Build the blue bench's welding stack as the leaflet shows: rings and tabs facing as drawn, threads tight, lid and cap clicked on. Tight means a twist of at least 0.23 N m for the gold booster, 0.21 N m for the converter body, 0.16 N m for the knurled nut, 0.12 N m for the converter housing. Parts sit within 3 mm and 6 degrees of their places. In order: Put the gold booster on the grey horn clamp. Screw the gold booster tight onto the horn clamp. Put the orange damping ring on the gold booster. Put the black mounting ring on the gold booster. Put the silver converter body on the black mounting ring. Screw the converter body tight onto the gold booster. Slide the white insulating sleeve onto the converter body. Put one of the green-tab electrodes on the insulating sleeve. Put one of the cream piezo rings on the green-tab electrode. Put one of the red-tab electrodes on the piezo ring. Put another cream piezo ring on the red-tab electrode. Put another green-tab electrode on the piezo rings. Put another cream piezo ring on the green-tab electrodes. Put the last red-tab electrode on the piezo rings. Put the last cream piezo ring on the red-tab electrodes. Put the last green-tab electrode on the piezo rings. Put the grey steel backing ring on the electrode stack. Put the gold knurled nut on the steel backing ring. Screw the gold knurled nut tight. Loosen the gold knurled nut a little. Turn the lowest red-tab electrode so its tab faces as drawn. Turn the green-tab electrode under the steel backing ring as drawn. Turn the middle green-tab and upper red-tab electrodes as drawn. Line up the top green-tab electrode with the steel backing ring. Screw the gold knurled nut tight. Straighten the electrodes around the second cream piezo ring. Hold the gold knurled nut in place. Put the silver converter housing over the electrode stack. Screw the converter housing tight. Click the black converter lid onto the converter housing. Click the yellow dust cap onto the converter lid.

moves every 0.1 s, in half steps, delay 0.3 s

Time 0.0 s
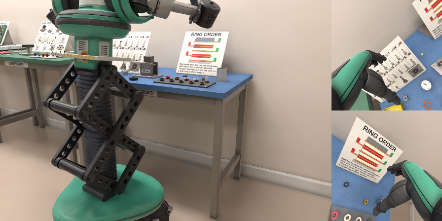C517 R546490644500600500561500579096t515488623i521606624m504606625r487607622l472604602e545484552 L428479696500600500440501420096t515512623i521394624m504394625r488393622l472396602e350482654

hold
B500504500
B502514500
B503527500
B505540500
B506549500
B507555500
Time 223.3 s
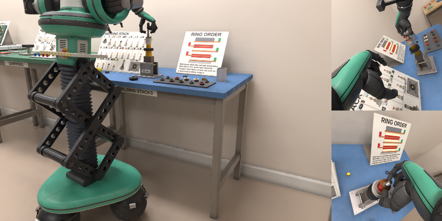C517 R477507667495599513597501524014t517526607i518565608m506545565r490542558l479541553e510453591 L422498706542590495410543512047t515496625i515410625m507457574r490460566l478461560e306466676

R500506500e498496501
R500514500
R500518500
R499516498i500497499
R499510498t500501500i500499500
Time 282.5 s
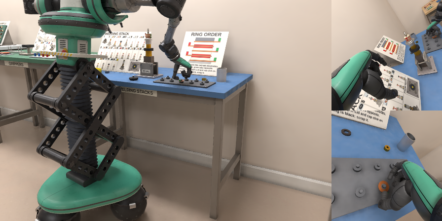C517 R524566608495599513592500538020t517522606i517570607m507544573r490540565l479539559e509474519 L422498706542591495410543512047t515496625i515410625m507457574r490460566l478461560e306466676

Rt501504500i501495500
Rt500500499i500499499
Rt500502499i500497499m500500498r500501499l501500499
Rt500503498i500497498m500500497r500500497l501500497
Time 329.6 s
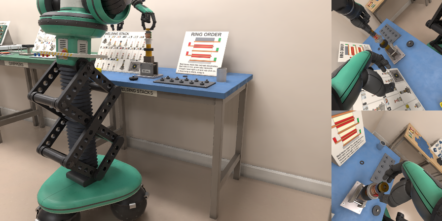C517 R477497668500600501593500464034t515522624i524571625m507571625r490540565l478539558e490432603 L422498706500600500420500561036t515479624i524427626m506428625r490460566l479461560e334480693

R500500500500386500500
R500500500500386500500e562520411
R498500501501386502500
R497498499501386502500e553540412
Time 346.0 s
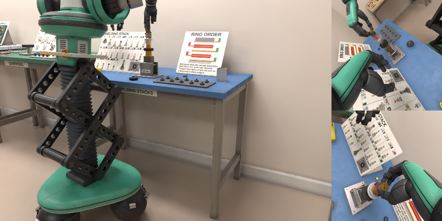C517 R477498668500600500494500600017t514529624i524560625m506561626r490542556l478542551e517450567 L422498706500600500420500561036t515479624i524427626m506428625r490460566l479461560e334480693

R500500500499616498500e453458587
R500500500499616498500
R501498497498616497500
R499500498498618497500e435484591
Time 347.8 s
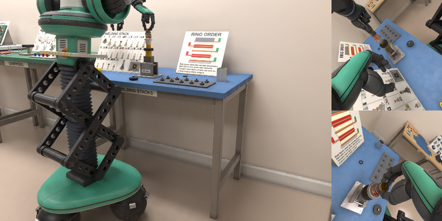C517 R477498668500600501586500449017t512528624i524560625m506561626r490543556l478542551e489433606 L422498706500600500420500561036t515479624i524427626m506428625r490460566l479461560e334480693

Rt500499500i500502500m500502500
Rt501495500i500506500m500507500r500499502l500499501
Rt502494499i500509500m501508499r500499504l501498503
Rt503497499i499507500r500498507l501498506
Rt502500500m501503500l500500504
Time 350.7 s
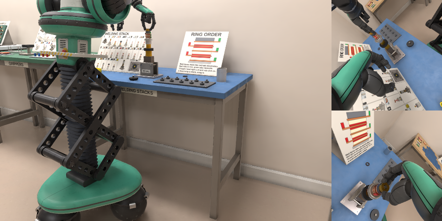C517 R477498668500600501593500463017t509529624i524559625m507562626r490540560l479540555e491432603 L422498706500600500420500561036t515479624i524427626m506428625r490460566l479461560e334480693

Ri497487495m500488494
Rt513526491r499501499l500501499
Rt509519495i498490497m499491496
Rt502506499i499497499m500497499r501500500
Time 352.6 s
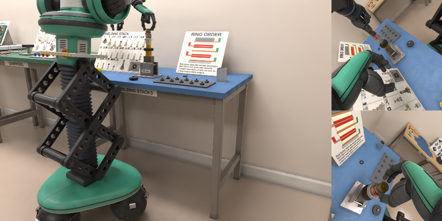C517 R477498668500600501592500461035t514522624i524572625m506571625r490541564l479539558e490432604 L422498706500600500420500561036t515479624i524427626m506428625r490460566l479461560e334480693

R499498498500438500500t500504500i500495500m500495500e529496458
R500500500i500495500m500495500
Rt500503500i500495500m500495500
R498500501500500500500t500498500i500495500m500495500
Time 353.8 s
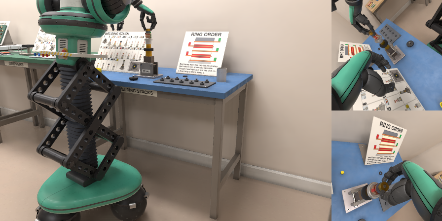C517 R477498668500600500598500522019t515528624i524563625m506562625r490540563l479539556e498430593 L422498706500600500420500561036t515479624i524427626m506428625r490460566l479461560e334480693

R499498498499572498500t506518495i499492498m499490496l500500498
R500498496500556500500t510520494i498492497m499488495r500501497l500501498
R499500494500544500500t512523492i498492497m499486494l500501498
R498500497500526500500t513526491i497489496m499486494
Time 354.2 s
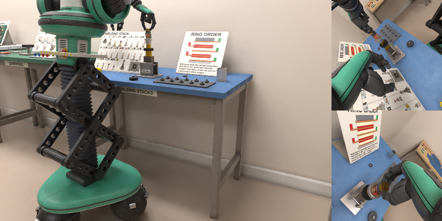C517 R477498668500600500595500468016t508530623i524560625m506562626r491540559l479540554e491432603 L422498706500600500420500561036t515479624i524427626m506428625r490460566l479461560e334480693

R501500502m499489495r499501499l500501499
Rt512525491i498487495l500501499
Rt513525491r499501499
Rt510518495i498491497m500493497
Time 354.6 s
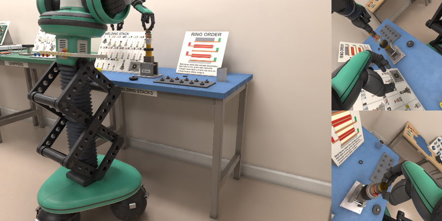C517 R477498667500600500586500449015t510530623i524561625m506559625r490541557l478541552e489434606 L422498706500600500420500561036t515479624i524427626m506428625r490460566l479461560e334480693

Rt503505499i498498499m500498499
Rt500499500i499501500m500501500r500500501
Rt500499500i500501500m500502500l500500501
Rt501498500i500502500m500502500
Rt501498500i500502500m500502500
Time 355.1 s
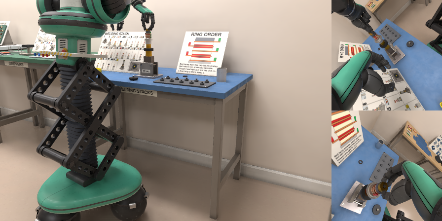C517 R477498667500600500586500449017t509529624i524563625m505560625r490542556l478542551e489434606 L422498706500600500420500561036t515479624i524427626m506428625r490460566l479461560e334480693

Rt502494500i500506500m500508500r500499501l500499501
Rt505494500i500506500m501508500r501498503l501497503
Rt505497500i500505500r500499506l501499503
Rl501500502
R499498498r500499503l500500502
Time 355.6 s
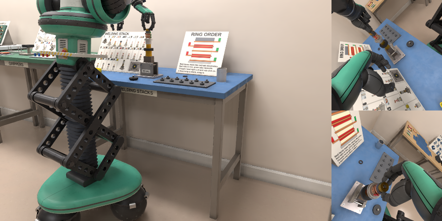C517 R477498668500600500586500449028t510524624i524567625m505566625r490541558l478541552e489434606 L422498706500600500420500561036t515479624i524427626m506428625r490460566l479461560e334480693

Rm500501500r500500502
Rt501501501r500500502l500500502
hold
Rr500500502l500500502
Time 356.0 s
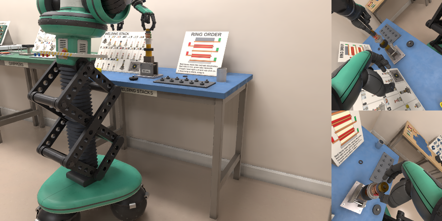C517 R477498668500600500586500449033t514522624i524571625m506570625r490540563l478540556e489434606 L422498706500600500420500561036t515479624i524427626m506428625r490460566l479461560e334480693

R500496500e495492499
R500480500e485476495
R503462498500494500500t500496500i500503500m500503500l501500501e486464483
R517452493500468500500t500491500i500509500m500509500e502460464
R530456487500440500500t500486500i500514500m500514500e530468439
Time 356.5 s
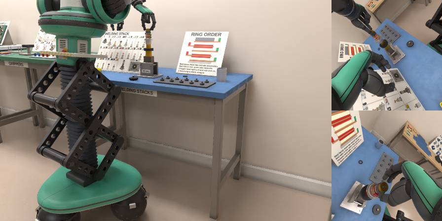C517 R477497668500600500586500449033t515523625i524571625m506571625r490540566l478540558e488432605 L422498706500600500420500561036t515479624i524427626m506428625r490460566l479461560e334480693

R538468485501420502500t500485500i500515500m500515500l500499501e548478424
R540484486501414502500e558492416
R539496487500412500500e560504412
R534504487500410500500e561520409
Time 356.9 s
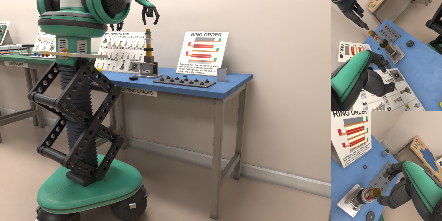C517 R482488666500600500599500483060t515509625i524585625m506585625r490540566l479539559e492425594 L422498706500600500420500561036t515479624i524427626m506428625r490460566l479461560e334480693

R531508489500410500500e559530406
R530510487500410500500e555542408
R528512488500410500500e550552411
R526516489501410502500e542556416
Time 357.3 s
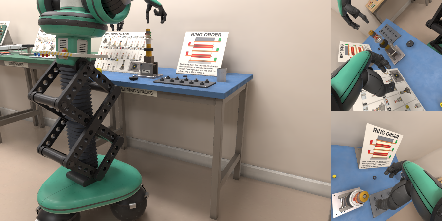C517 R489488663500600500589500545070t515504625i524589625m506589625r490540566l478539560e505428576 L422498706500600500420500561036t515479624i524427626m506428625r490460566l479461560e334480693

R527518491501410502500
R526518492501410502500
R526520492501412502500
R526522492501412502500
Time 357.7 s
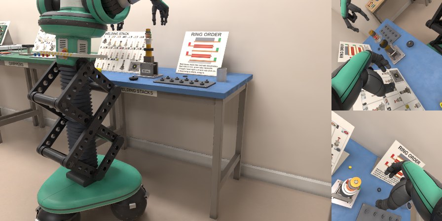C517 R494491661500600499551500586070t515504625i524589625m506589625r490540566l478539560e512436563 L422498706500600500420500561036t515479624i524427626m506428625r490460566l479461560e334480693

R526524492501410502500e512542493
R524526493501410502500e510536513
R524528493501410502500e510536529
R521532492498410501500e507532544
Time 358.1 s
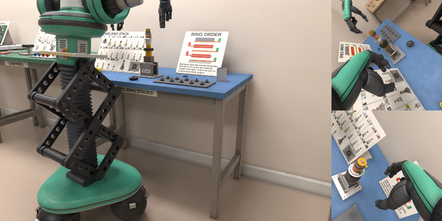C517 R500496659501600499482501598070t515504625i524589625m506589625r490540566l478539560e517450553 L422498706500600500420500561036t515479624i524427626m506428625r490460566l479461560e334480693

R521532492500414500500e504530555
R519536493501424502500e501526555
R516532495501446502500
R510526497500468500500
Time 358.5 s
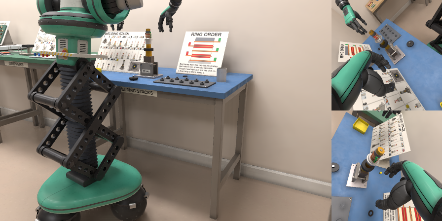C517 R504501658501600500433501574070t515504625i524589625m506589625r490540566l478539560e518455558 L422498706500600500420500561036t515479624i524427626m506428625r490460566l479461560e334480693

R503514498499486498500
hold
hold
R500496500i500499500m500499500
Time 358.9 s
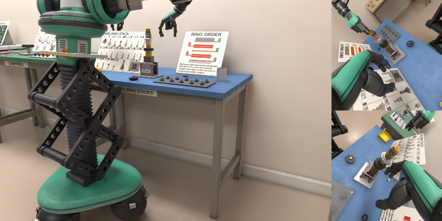C517 R507508657500600500412500547070t515504625i524589625m506589625r490540566l478539560e519460567 L422498706500600500420500561036t515479624i524427626m506428625r490460566l479461560e334480693

R500484500500504500500t500506500i500494500m500494500
R495466503500512500500t500511500i500488500m500488500
R476440507500530500500t500511500i500488500m500488500
R453422515500548500500t500510500i500495500m500495500e497462471
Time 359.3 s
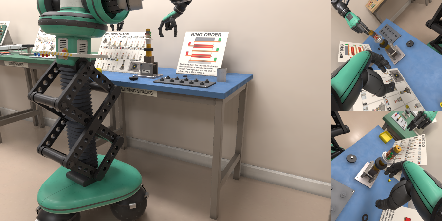C517 R507507657501600500412501548067t515505625i524587625m506588625r490540566l478539560e518459567 L422498706500600500420500561036t515479624i524427626m506428625r490460566l479461560e334480693

R424426525502564499500t500502500i500496500m500495500e492452474
R402448534502570499500t500503500e488446484
R394476536501566502500m500498500e486452504
R401488536501554502500t501514498i499493499m500495499r500501498l500501498e482448517
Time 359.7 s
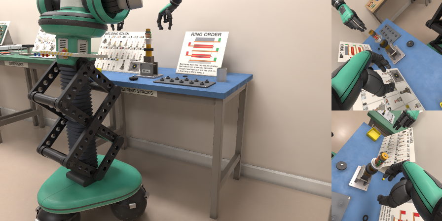C517 R501495660501600500426501568045t515517625i524577625m506577625r490540566l478539560e518455564 L422498706500600500420500561036t515479624i524427626m506428625r490460566l479461560e334480693

R429504525501534502500t500503500i500498500m500499500r500501500l501500500
R458512515503518501500t500498500i500501500m500501500
R482510506r500500501l500500501
R494504501500502500500
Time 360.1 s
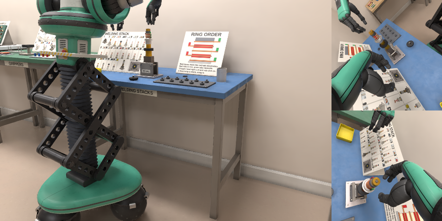C517 R479490667501600500462500593031t516525624i523571625m506572625r490541565l479539559e514442565 L422498706500600500420500561036t515479624i524427626m506428625r490460566l479461560e334480693

hold
hold
R500506500t500503500i500498500m500498500
R502514499t500505500i500499500m500499500
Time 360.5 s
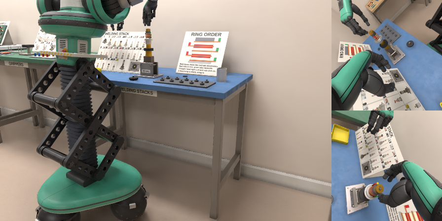C517 R477491668500600500465500594039t515520624i524574625m506574625r490541566l478539560e514442567 L422498706500600500420500561036t515479624i524427626m506428625r490460566l479461560e334480693

R502522499t501513498i499495499m500495499r500500498l501500498
R500528500t500501500i500499500m501500500r500499500l501500500
R500524500t500508498i500495499m500496499r500500499l500500499
R500516500t499498501i500500501m500499501r500500501l500500501
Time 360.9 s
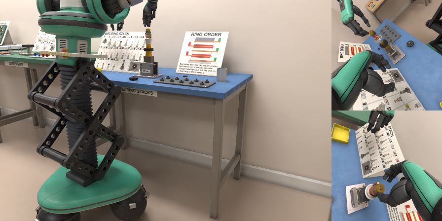C517 R477494668500600500465500594031t515526624i524572625m506572625r490541566l479539559e514443567 L422498706500600500420500561036t515479624i524427626m506428625r490460566l479461560e334480693

R500508500t500497501i500497501m500497501
Ri500497501m500497501
Rt500498500i500495500m500495500
Ri500494500m500495500
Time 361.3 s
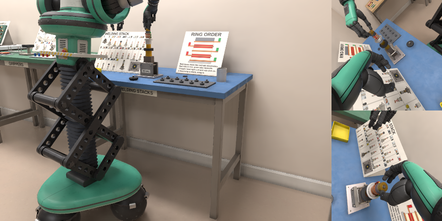C517 R477498668500600501465500594028t515526624i523569626m506569625r490540566l479539560e515444567 L422498706500600500420500561036t515479624i524427626m506428625r490460566l479461560e334480693

Ri500494500m500495500
Ri500494500m500495500
Ri500498499m500495500
Ri500499499m500495500
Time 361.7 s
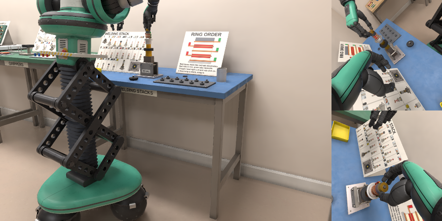C517 R477498668500600500465500594024t515524624i524562626m506563625r490540566l479539560e515444567 L422498706500600500420500561036t515479624i524427626m506428625r490460566l479461560e334480693

Rt500506499i499495499m500498499r500500499
Rt501516496i499490497m500494496r500500497l500500497
Rt502524493i498486495m499490494
Rt502518495i498489496m499492496r500500497l501500497
Rr500500497l501501498
Rr500500497l501501498
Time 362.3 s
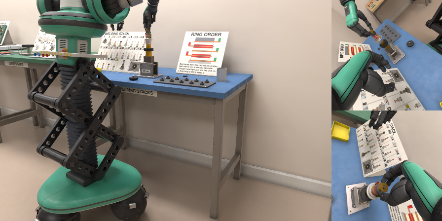C517 R477498669500600500465500594018t515526624i524560626m506560625r490540564l479539558e515444567 L422498706500600500420500561036t515479624i524427626m506428625r490460566l479461560e334480693

Rr500500497l500500498
Rr500500497l500500498
R499498498500494500500
R499498498500460500500r500501498l500501498e512546514
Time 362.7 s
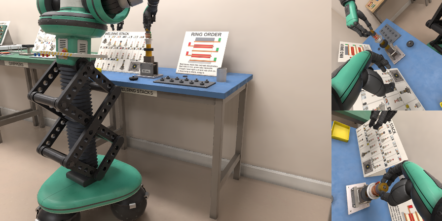C517 R477498669500600500465500594018t515527624i524560625m506560625r490540561l479540555e515444567 L422498706500600500420500561036t515479624i524427626m506428625r490460566l479461560e334480693

R499498498500422500500
R501500497500398500500
R499498498500390500500t499517495i498487496r499501499l500501499
R498498497500386500500t495519494i497484494m501492497
